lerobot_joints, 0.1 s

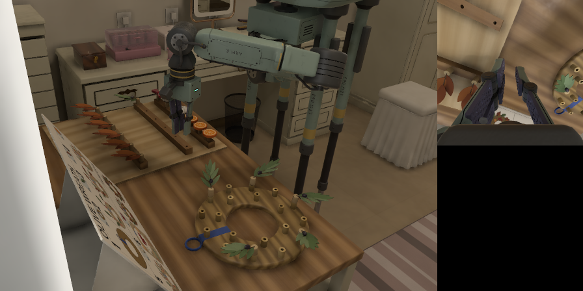R joints -65 108 73 115 67 97 -66, 636 26 138, 0 1 -100, -20 98 1, 17. Torso joints 589. Base. Camera 1293 722 672, -65 -55 -52, -67 74 5
{"j1.pos": -64.9, "j2.pos": 107.9, "j3.pos": 73.3, "j4.pos": 115.0, "j5.pos": 67.0, "j6.pos": 97.1, "j7.pos": -65.8, "grip.pos": 14, "t1.pos": 589.0, "forward.pos": 0.0, "left.pos": 0.0, "turn_left.pos": 0.0}

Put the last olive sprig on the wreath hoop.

{"j1.pos": -57.8, "j2.pos": 106.4, "j3.pos": 71.1, "j4.pos": 118.5, "j5.pos": 66.5, "j6.pos": 98.3, "j7.pos": -50.8, "grip.pos": 14, "t1.pos": 588.9, "forward.pos": -0.2, "left.pos": -0.1, "turn_left.pos": 0.0}
